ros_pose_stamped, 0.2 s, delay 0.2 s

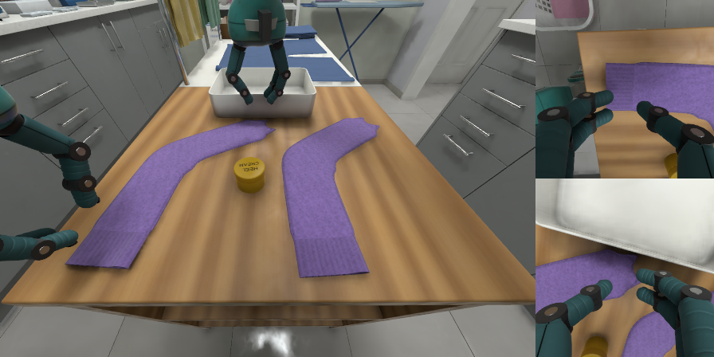R 555 17 76, 9 1 -100, 32 -95 2, 26, tips 0 -22 145, 12 21 147, -12 21 147. L 280 202 74, 2 0 -100, 100 -9 2, 25, tips 0 22 146, 12 -20 147, -12 -20 147. Base. Head 0 48. Camera 187 0 231, 67 0 -74, 0 -100 0
right_pose: {position: {x: 0.5551, y: 0.0172, z: 0.0758}, orientation: {x: 0.986, y: 0.160, z: 0.046, w: 0.001}}
right_gripper: {position: 0.0260}
right_thumb: {thumb_x: 0.0000, thumb_y: -0.0225, thumb_z: 0.1455}
right_index: {index_x: 0.0115, index_y: 0.0207, index_z: 0.1468}
right_middle: {middle_x: -0.0115, middle_y: 0.0207, middle_z: 0.1468}
left_pose: {position: {x: 0.2796, y: 0.2024, z: 0.0739}, orientation: {x: 0.737, y: 0.676, z: 0.008, w: 0.006}}
left_gripper: {position: 0.0251}
left_thumb: {thumb_x: 0.0000, thumb_y: 0.0219, thumb_z: 0.1456}
left_index: {index_x: 0.0115, index_y: -0.0204, index_z: 0.1466}
left_middle: {middle_x: -0.0115, middle_y: -0.0204, middle_z: 0.1466}
base: {forward: 0.0000, left: 0.0000, turn_left: 0.000}
head: {pan: 0.000, tilt: 0.839}

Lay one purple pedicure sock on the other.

right_pose: {position: {x: 0.5503, y: 0.0211, z: 0.0427}, orientation: {x: 0.986, y: 0.161, z: 0.046, w: 0.001}}
right_gripper: {position: 0.0267}
right_thumb: {thumb_x: 0.0000, thumb_y: -0.0224, thumb_z: 0.1455}
right_index: {index_x: 0.0115, index_y: 0.0210, index_z: 0.1469}
right_middle: {middle_x: -0.0115, middle_y: 0.0210, middle_z: 0.1469}
left_pose: {position: {x: 0.2742, y: 0.2025, z: 0.0402}, orientation: {x: 0.737, y: 0.676, z: 0.007, w: 0.006}}
left_gripper: {position: 0.0252}
left_thumb: {thumb_x: 0.0000, thumb_y: 0.0217, thumb_z: 0.1460}
left_index: {index_x: 0.0115, index_y: -0.0209, index_z: 0.1459}
left_middle: {middle_x: -0.0115, middle_y: -0.0209, middle_z: 0.1459}
